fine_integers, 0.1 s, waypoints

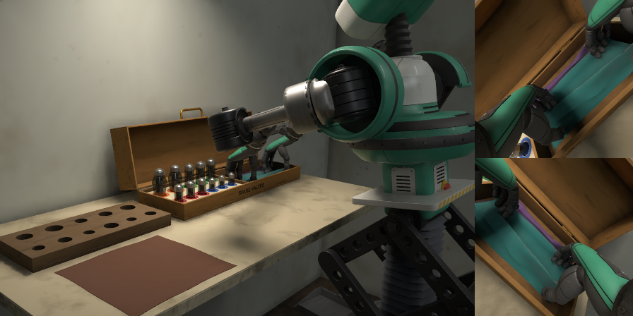R 573 -226 811, -8 -1 -100, 96 27 -8, 56, tips 15 11 125, 21 82 125, 3 82 125, -13 83 122, -27 84 109. L 555 -43 810, -7 1 -100, -99 11 7, 46, tips 15 -17 124, 21 -77 125, 4 -78 125, -12 -78 122, -28 -79 109. Base. Camera -425 1064 1209, 66 -72 -21, -73 -68 2
57258,-22629,81106,-18662,-24545,855,5577,1496,1129,12451,2097,8213,12547,348,8200,12523,-1266,8307,12172,-2730,8436,10882,55524,-4302,80969,20637,-23051,-849,4578,1504,-1672,12409,2097,-7729,12546,375,-7771,12505,-1246,-7751,12164,-2763,-7947,10939,0,0,0

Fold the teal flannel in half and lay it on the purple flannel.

57234,-22679,81215,-18739,-24636,741,5578,1508,1112,12451,2096,8145,12546,430,8212,12535,-1262,8328,12173,-2722,8457,10878,55462,-4295,81075,20687,-23099,-710,4560,1518,-1604,12401,2101,-7612,12540,374,-7771,12503,-1243,-7807,12162,-2755,-7998,10934,66,-1,-1
